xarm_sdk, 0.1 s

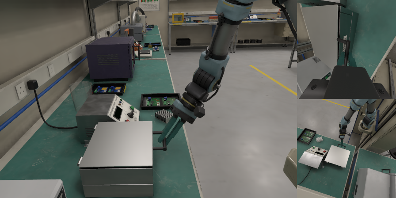R 538 -350 976, 56 18 -81, -82 -1 -57, 11. Camera 566 254 1395, 3 -91 -40, -100 -1 -3
arm.set_servo_cartesian([537.9, -350.5, 975.9, -144.6, 8.1, -83.8])
arm.set_gripper_position(122)

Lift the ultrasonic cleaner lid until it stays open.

arm.set_servo_cartesian([538.4, -350.7, 983.1, -144.6, 8.0, -83.6])
arm.set_gripper_position(1)
